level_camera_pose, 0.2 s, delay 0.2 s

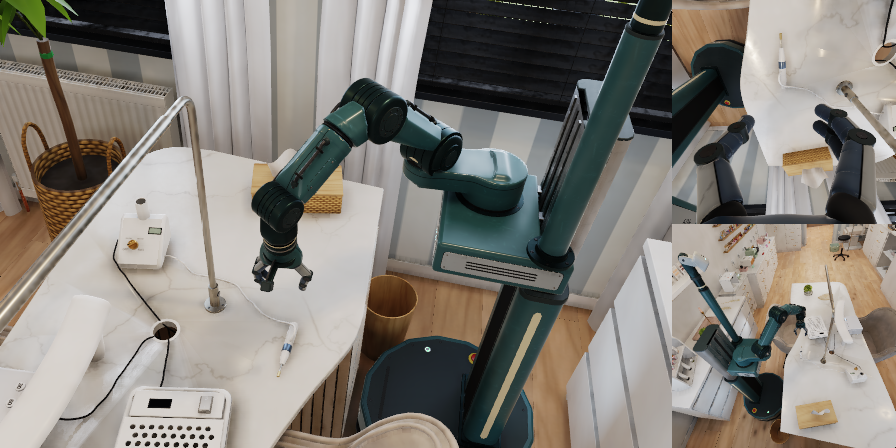R -53 871 780, 3 99 17, -98 -1 20, 61, tips 0 -38 123, 10 37 124, -10 37 123. Camera 1862, 4 67 74, 100 -6 0
R487718445503599517402499520061t500500500i500500500m500500500

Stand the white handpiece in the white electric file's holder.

R487728445503599517402499520061
